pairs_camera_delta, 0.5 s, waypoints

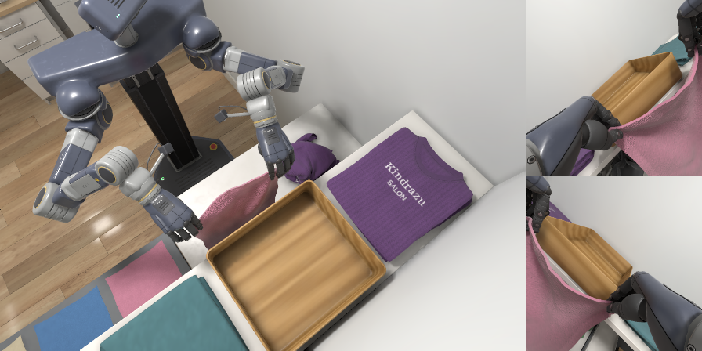R -173 129 809, 27 55 79, 73 42 -54, 0, tips 16 45 125, 22 55 127, 4 49 127, -12 47 122, -28 49 109. L 28 -5 863, 13 65 75, -33 -69 65, 0, tips 17 -41 125, 22 -52 126, 4 -47 125, -13 -47 122, -28 -49 110. Base. Camera 1286, 0 -37 -93

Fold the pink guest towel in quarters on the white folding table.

R: position x=+3 y=+28 z=+53 rotation rx=+0.5 ry=-0.1 rz=+0.1 grip=+1 thumb thumb_x=+6 thumb_y=+47 thumb_z=-29 index index_x=-4 index_y=-32 index_z=-16 middle middle_x=+1 middle_y=-15 middle_z=-9 ring ring_x=+0 ring_y=+0 ring_z=+0 little little_x=+0 little_y=+0 little_z=+0 | L: position x=+6 y=+26 z=+54 rotation rx=+0.6 ry=-0.2 rz=+0.1 grip=+1 thumb thumb_x=+5 thumb_y=-44 thumb_z=-28 index index_x=-4 index_y=+29 index_z=-15 middle middle_x=+1 middle_y=+12 middle_z=-7 ring ring_x=+0 ring_y=-1 ring_z=+0 little little_x=+0 little_y=+0 little_z=+0
